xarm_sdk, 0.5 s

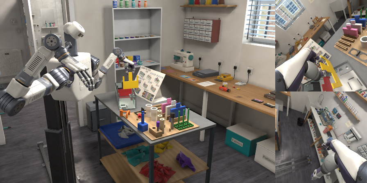R 320 -420 526, 0 0 -100, 100 0 0, 96, tips 15 -12 123, 21 106 124, 4 106 125, -13 107 122, -28 104 102. L 238 642 311, 2 1 -100, -90 -44 -3, 16, tips 15 -24 124, 15 -66 125, 7 -45 62, -10 -42 56, -22 -42 51. Base. Camera 852 -1395 869, -25 91 -33, 97 26 -1
right.set_servo_cartesian([319.7, -420.0, 526.1, 180.0, 0.0, 90.0])
right.set_gripper_position(850)
right.move_thumb(15.0, -12.1, 123.1)
right.move_index(21.1, 105.7, 124.2)
right.move_middle(4.0, 106.3, 125.3)
right.move_ring(-12.5, 106.7, 121.6)
right.move_little(-28.1, 104.4, 102.2)
left.set_servo_cartesian([237.9, 641.9, 310.7, -178.6, -0.2, -63.6])
left.set_gripper_position(145)
left.move_thumb(15.2, -24.4, 124.5)
left.move_index(14.8, -66.4, 125.3)
left.move_middle(6.8, -45.0, 62.5)
left.move_ring(-9.6, -42.2, 56.2)
left.move_little(-22.0, -42.1, 50.6)
base.move(0.0, 0.0, 0.0)

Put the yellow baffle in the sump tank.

right.set_servo_cartesian([320.1, -420.3, 525.7, 180.0, 0.0, 90.0])
right.move_thumb(14.9, -12.0, 123.1)
left.set_servo_cartesian([193.9, 635.5, 286.2, -178.6, -0.2, -65.6])
left.set_gripper_position(12)
left.move_thumb(15.2, -36.4, 121.5)
left.move_index(16.4, -54.6, 122.3)
left.move_middle(6.8, -45.1, 62.5)
left.move_ring(-10.6, -43.2, 55.2)
left.move_little(-21.4, -41.3, 51.0)
base.move(0.0, -0.1, 0.0)
